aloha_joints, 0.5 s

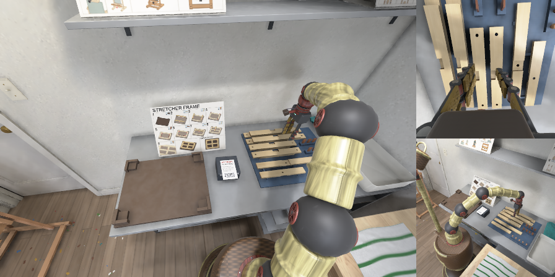R joints 23 32 16 67 0 65 60, 679 -278 946, 0 0 -100, -99 -12 1, 45. Torso joints 125. Base. Camera 55 189 1615, 66 0 -75, -1 -100 0
[0.405, 0.551, 0.287, 1.174, -0.004, 1.129, 1.049, 0.34, 0.125, 0.000, 0.000, 0.000]

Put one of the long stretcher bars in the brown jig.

[0.402, 0.867, 0.200, 0.871, -0.004, 1.197, 1.051, 0.34, 0.125, 0.000, 0.000, 0.000]
